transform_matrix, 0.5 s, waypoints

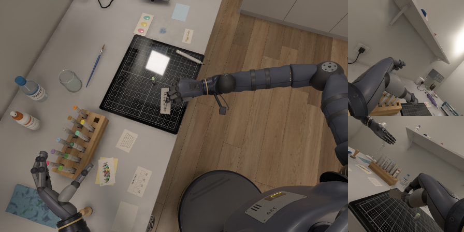R 561 72 90, 23 67 -71, 23 67 71, 0, tips 15 42 123, 17 52 125, 7 45 63, -10 43 56, -22 42 51. L 453 424 286, 78 -62 -9, -62 -74 -28, 96, tips 15 12 123, 21 -106 124, 4 -106 125, -13 -107 122, -28 -104 102. Camera 264 215 881, 28 -16 -95, -45 -89 2
right matrix: -0.945 0.233 0.231 0.561 0.328 0.667 0.669 0.072 0.002 0.708 -0.707 0.090; gripper: 0.000; thumb: 0.015 0.042 0.123; index: 0.017 0.052 0.125; middle: 0.007 0.045 0.063; ring: -0.010 0.043 0.056; little: -0.022 0.042 0.051
left matrix: -0.107 -0.619 0.778 0.453 -0.271 -0.735 -0.621 0.424 0.957 -0.277 -0.089 0.286; gripper: 0.096; thumb: 0.015 0.012 0.123; index: 0.021 -0.106 0.124; middle: 0.004 -0.106 0.125; ring: -0.013 -0.107 0.122; little: -0.028 -0.104 0.102

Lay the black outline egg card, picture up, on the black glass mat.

right matrix: -0.950 0.214 0.226 0.567 0.311 0.647 0.696 0.090 0.003 0.732 -0.681 0.074; thumb: 0.016 0.049 0.120; index: 0.019 0.043 0.121; little: -0.021 0.041 0.052
left matrix: -0.108 -0.619 0.778 0.453 -0.271 -0.735 -0.622 0.424 0.957 -0.278 -0.089 0.287
